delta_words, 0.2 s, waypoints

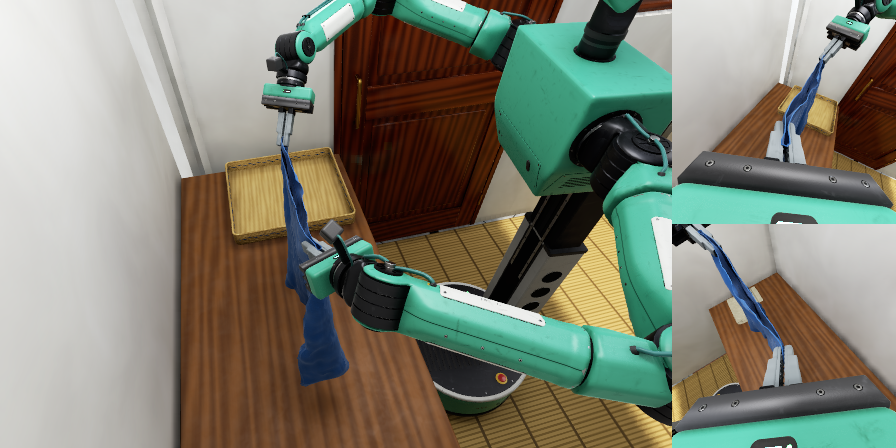R -118 554 748, -14 70 -70, -98 -1 18, 3. L -40 554 440, -50 42 75, 83 -1 56, 4. Base. Camera 1944, 1 75 67, 100 -1 0

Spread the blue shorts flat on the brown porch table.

R right 0 open 1 L right 0 tipaway 0 close 4
